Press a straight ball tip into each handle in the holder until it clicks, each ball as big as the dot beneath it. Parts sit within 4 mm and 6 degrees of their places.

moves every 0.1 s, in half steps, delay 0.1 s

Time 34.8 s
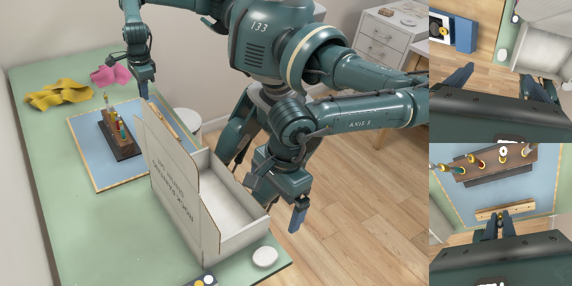C542 R440662486500600499450500587012e432603562 L531638359499600500448500586110e602589382

R405486483e497492482
R417500477e495500474
R431508474500500500500e496502470
R451510477
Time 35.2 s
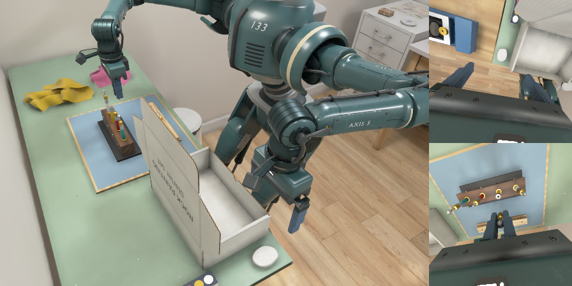C542 R422661481500600500450500587012e431603557 L531639359499600500448500586110e602589382

R473508484
R488506493
hold
hold
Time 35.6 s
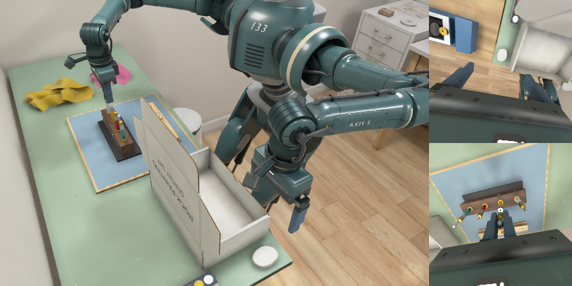C542 R418662479500600500450500587012e431603554 L531638359499600500448500586110e602589383

hold
R502508500
R502516500500500502500
R500518500
R500514500
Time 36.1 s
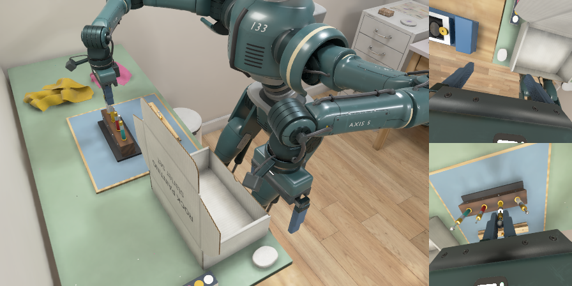C542 R418664479499600500450500587012e431604554 L531638359499600500448500586110e602589383

R500512500
R500512500
R500510500
hold
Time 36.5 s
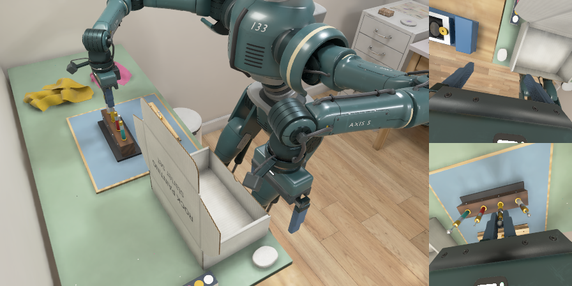C542 R418666479499600500450500587012e431605554 L531638359499600500448500586110e602589383

hold
R500512500
R500518500
R500520500
R500524500
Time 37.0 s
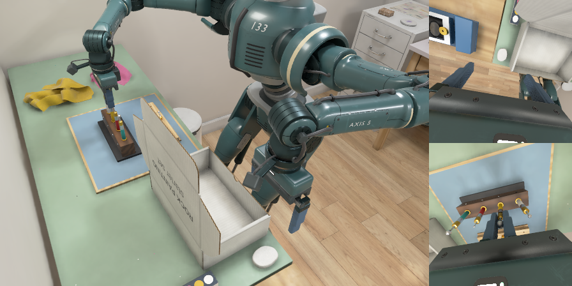C542 R418667479498600499450500587012e431606554 L531638359499600500448500586110e602589383

R500522500
R500524500
hold
hold
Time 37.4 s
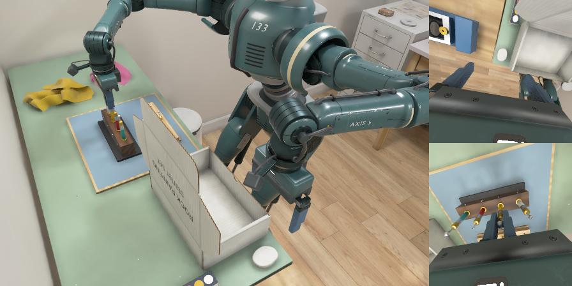C542 R418668479498600499450500587012e431606554 L531638359499600500448500586110e602589383

R500510500
R502500500
R502496500
hold
hold
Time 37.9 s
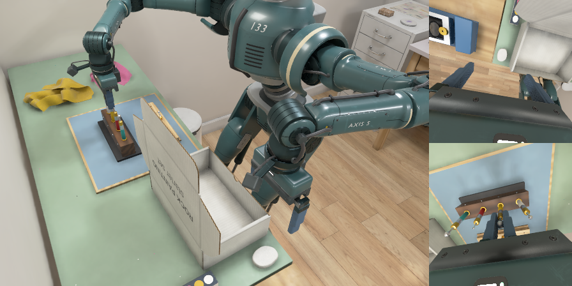C542 R418668479499600500450500587012e431606554 L531638359499600500448500586110e602589383

hold
R500500500
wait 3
R500500500500500500511
hold
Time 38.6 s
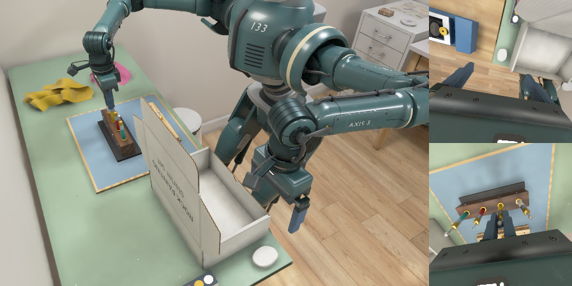C542 R418668479499600500450500587017e431606554 L531638359499600500448500586110e602589383

hold
hold
R500500500500500500509
R504490502
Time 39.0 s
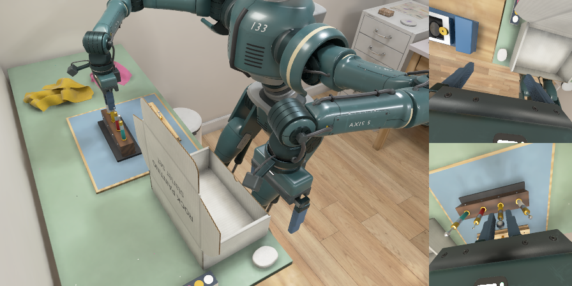C542 R418668479499600500450500587032e431606554 L531638359499600500448500586110e602589383

R510480507500500500505
R523464513
R537450520500500500504
R553438527
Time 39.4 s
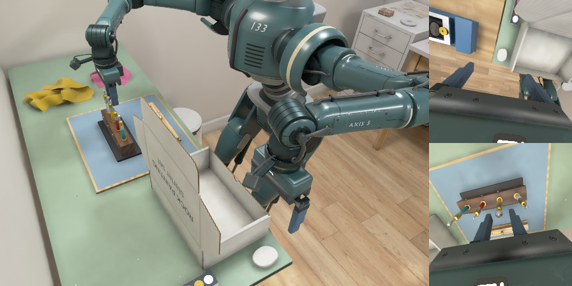C542 R423660482499600499450500587041e431603558 L531638359499600500448500586110e602589383

R562438535500500500505
R562442535
R558452533500500498504
R545466525
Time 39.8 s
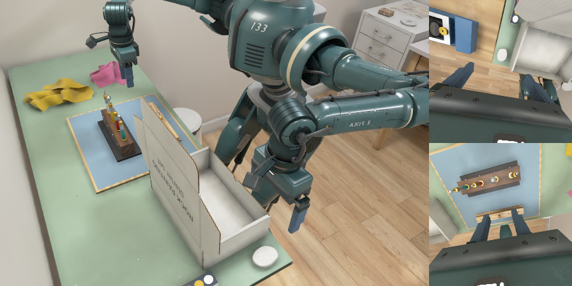C542 R436648490498600499450500587050e433598566 L531638359499600500448500586110e602589383

R529480516
R514490507
hold
hold
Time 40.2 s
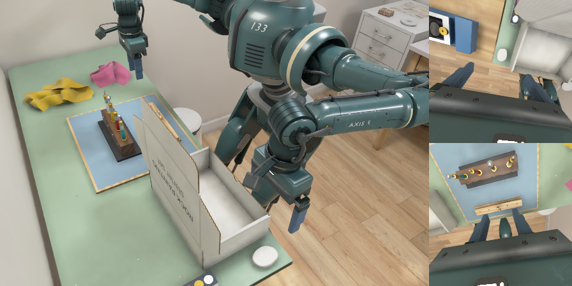C542 R440645492499600499450500587050e434597567 L531638359499600500448500586110e602589383

hold
hold
hold
hold
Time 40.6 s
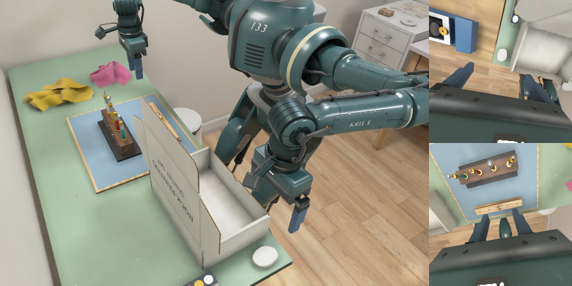C542 R440645492499600499450500587050e434597567 L531638359499600500448500586110e602589383

hold
hold
hold
hold
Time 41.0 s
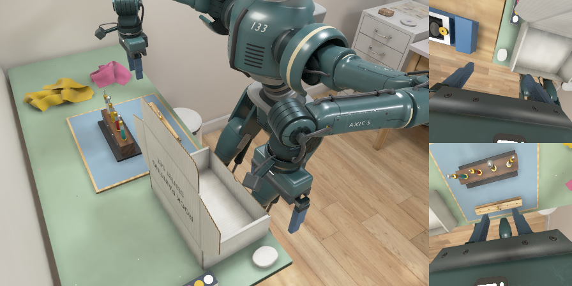C542 R440645492499600499450500587050e434597567 L531638359499600500448500586110e602589383

done
